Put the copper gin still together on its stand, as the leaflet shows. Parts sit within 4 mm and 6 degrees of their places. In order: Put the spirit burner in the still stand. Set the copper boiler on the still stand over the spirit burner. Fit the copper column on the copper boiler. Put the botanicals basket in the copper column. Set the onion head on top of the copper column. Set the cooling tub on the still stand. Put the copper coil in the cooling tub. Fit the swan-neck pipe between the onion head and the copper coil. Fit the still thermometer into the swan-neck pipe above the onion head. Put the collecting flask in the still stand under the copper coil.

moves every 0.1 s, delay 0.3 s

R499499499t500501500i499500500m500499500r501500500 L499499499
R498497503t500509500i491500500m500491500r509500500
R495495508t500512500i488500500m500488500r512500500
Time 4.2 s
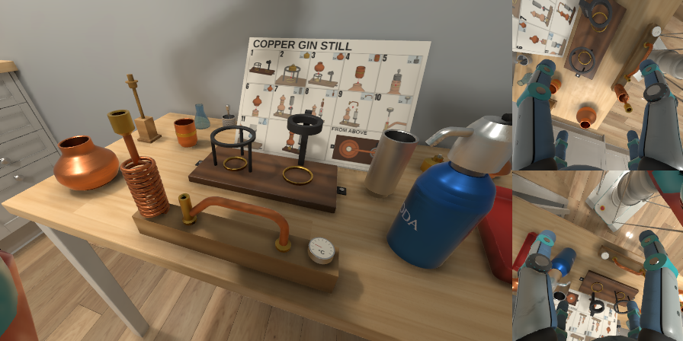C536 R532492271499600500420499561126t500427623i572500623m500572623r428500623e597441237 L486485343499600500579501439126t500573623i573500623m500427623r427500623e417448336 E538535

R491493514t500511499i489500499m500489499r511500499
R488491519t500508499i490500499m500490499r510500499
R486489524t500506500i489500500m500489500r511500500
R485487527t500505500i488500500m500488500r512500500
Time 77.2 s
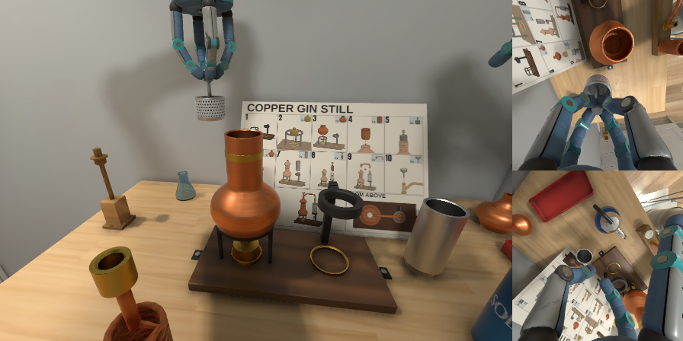C525 R577498304499600500400499503012t500487623i595500610m500513623r404500609e608459240 L483497340500600500547500412009t500511623i511500623m500488623r488500623e411458330 E532524

L515515484499490500500
L507519492500496499500
L502515497
L500508498
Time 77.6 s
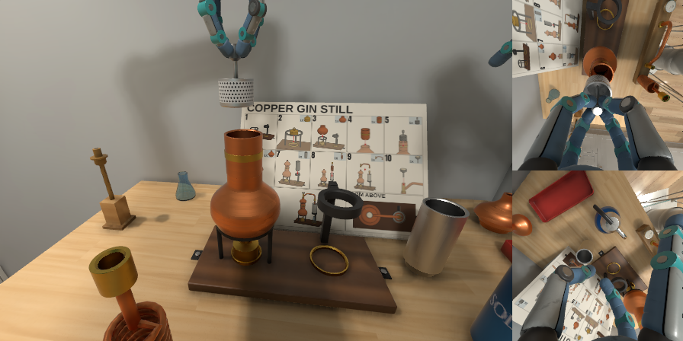C524 R577498304499600500400499503012t500487623i595500610m500513623r404500609e608459240 L494493328499600500573500432009t500511623i511500623m500488623r488500623e423454333 E532524

L500501499500500500500
hold
L499498499
L499499499m499516491
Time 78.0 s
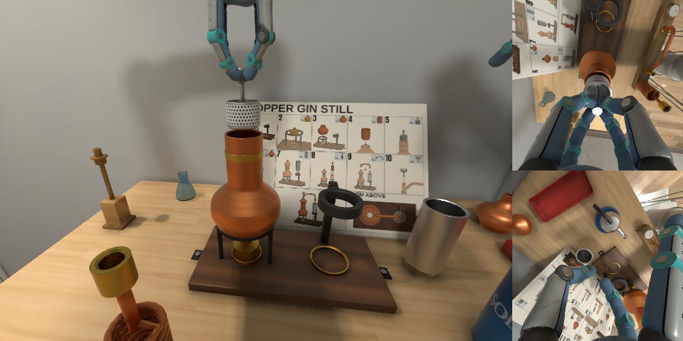C525 R577498304499600500400499503012t500487623i595500610m500513623r404500609e608459240 L496499327500600500575500433009t500511623i511500623m500488623r488500623e425458333 E532524

L499501498
L500503498501500500500
L500506499
L499509499
L499514499m499516491
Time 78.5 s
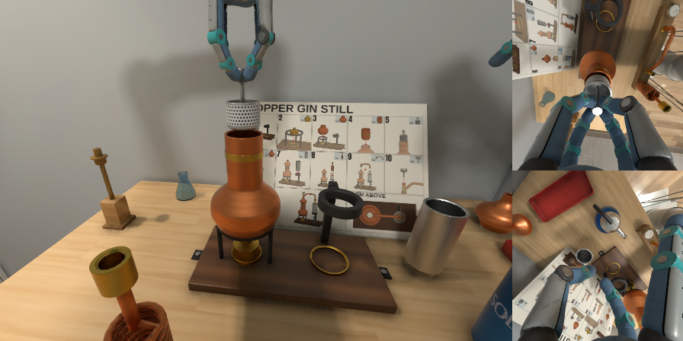C525 R577498304499600500400499503012t500487623i595500610m500513623r404500609e608459240 L495499327500600500575500433009t500511623i511500623m500488623r488500623e425458333 E532524

L499517499m499516491
L500518499m499516491
L500516499m499516491
L499513499m499516491
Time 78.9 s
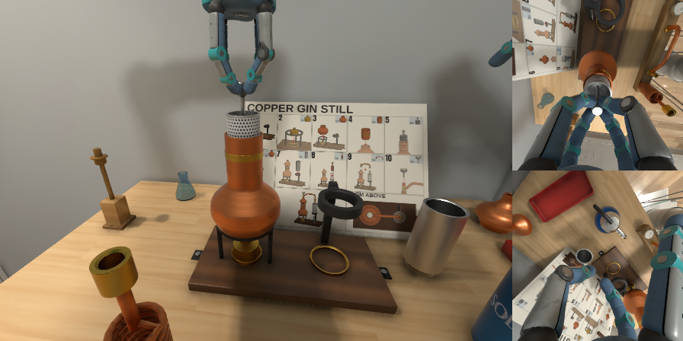C525 R577498304499600500400499503012t500487623i595500610m500513623r404500609e608459240 L495504327500600501575501433009t500511623i511500623m500488623r488500623e424460334 E532524

L499510499m499516491
Lm499516491
Lm499516491
L500498499m499516491
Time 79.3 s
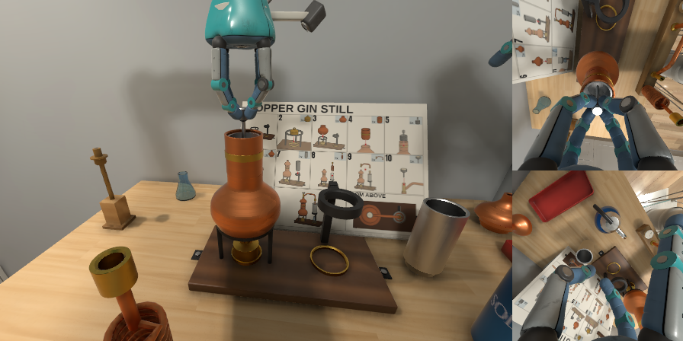C525 R577498304499600500400499503012t500487623i595500610m500513623r404500609e608459240 L495512327500600501574501433009t500511623i511500623m500488623r488500623e424464334 E532524

Lm499516491
Lm498516491
L500500500m498516491
L500502500m498516491
L499503500m498516491
L499502499m498516491
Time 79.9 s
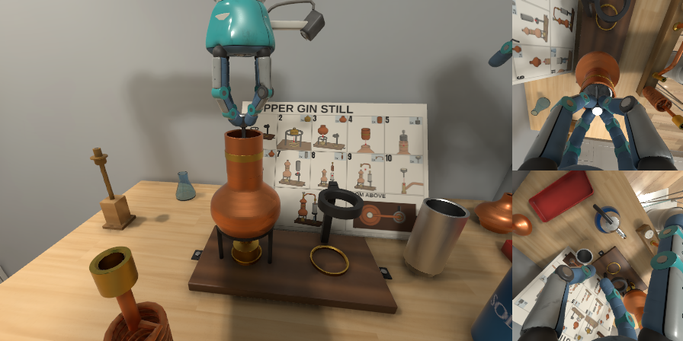C525 R577498304499600500400499503012t500487623i595500610m500513623r404500609e608459240 L496514327500600501575501433009t500511623i511500623m500488623r488500623e424465334 E532524

L500502499m498516491
L500502500m498516491
L499501500m498516491
Lm498516491
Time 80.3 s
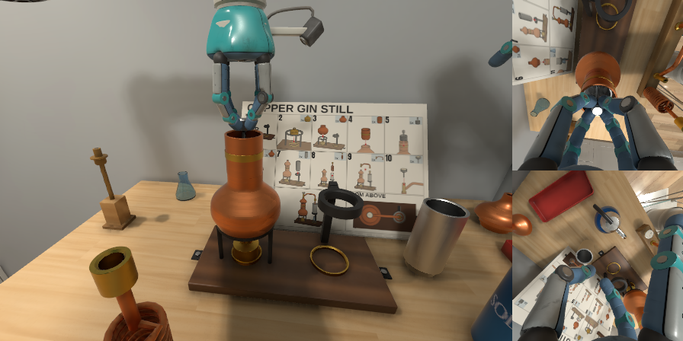C525 R577498304499600500400499503012t500487623i595500610m500513623r404500609e608459240 L496515327500600501575501433009t500511623i511500623m500488623r488500623e424465334 E532524

L499499499m498516491
Lm498516491
Lm498516491
Lm498516491
Lm498516491
Lm498516491
Lt500494497i491500496m499509496r509500496
Lt500499500i499500500m500501500r501500500
Lt500501500i501500500m500499500r499500500
Lt500503500i502500500m500498500r497500500
Lt500504499i503500499m500497499r496500499
Lt500508499i507500499m500493499r493500499
L500498499t500509500i509500500m500492500r492500500
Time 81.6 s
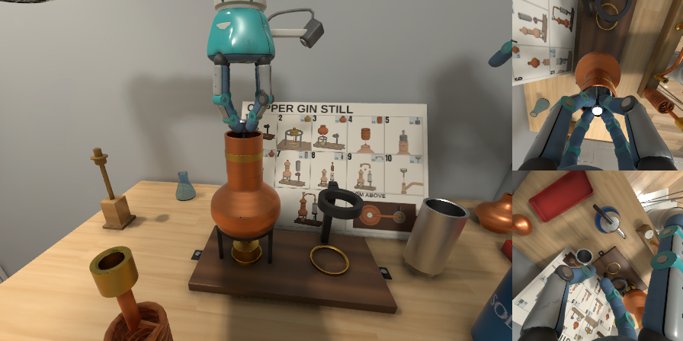C524 R577498304499600500400499503012t500487623i595500610m500513623r404500609e608459240 L496515327500600501575501433013t500512624i513500624m500486624r487500623e424466335 E532524

hold
hold
hold
hold
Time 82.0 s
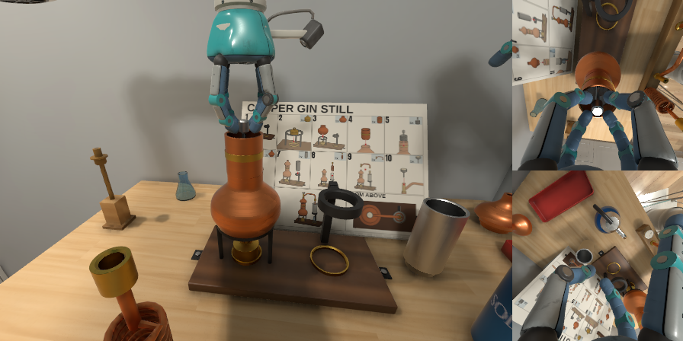C525 R577498304499600500400499503012t500487623i595500610m500513623r404500609e608459240 L496516327500600501575501433028t500521623i520500623m500480623r480500623e424466334 E532524

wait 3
L499495499
L499489499
L499481499
L500474499
L500470500
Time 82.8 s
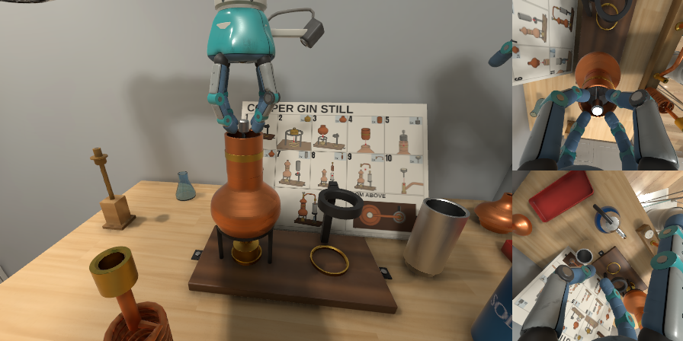C525 R577498304499600500400499503012t500487623i595500610m500513623r404500609e608459240 L496515327500600501575501433032t500523623i522500623m500477623r477500623e424465334 E532524

L499469499500500501500
L499471499
L499477499
L500484499
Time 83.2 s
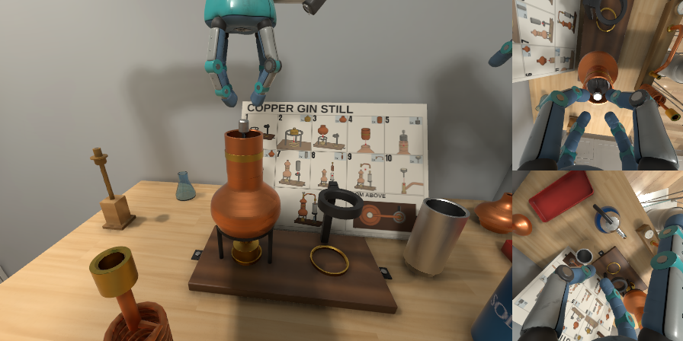C525 R577498304499600500400499503012t500487623i595500610m500513623r404500609e608459240 L496505327500600501575501433032t500523623i522500623m500477623r477500623e425461334 E532524

L500492499
hold
L499499499
hold
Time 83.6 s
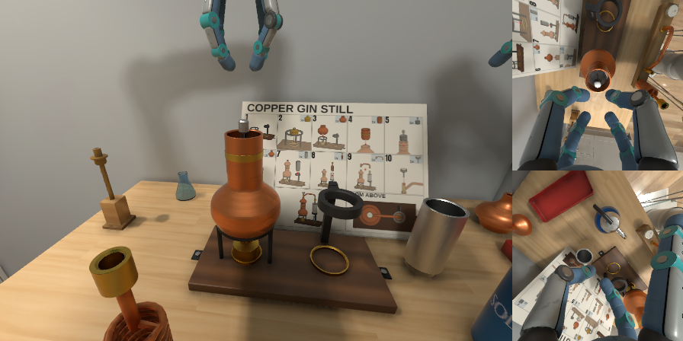C524 R577498304499600500400499503012t500487623i595500610m500513623r404500609e608459240 L496496327499600501575501433032t500523623i522500623m500477623r477500623e426456333 E532524

hold
hold
L499500499
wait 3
B500500502
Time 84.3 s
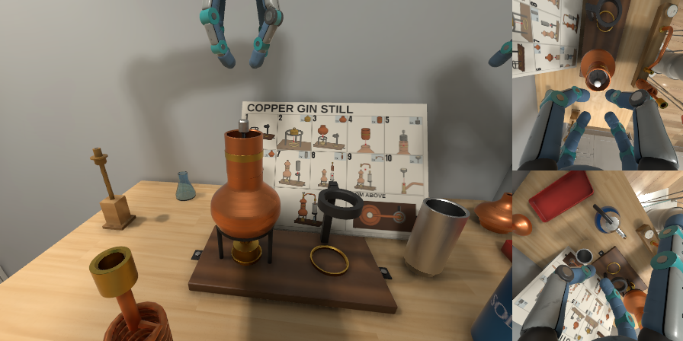C525 R577498304499600500400499503012t500487623i595500610m500513623r404500609e608459240 L495495327499600501575501433032t500523623i522500623m500477623r477500623e426456333 E532524

B500500510
B500500523
R498498499 L498498499 B500500536
B500502547
R499499500 B500503555
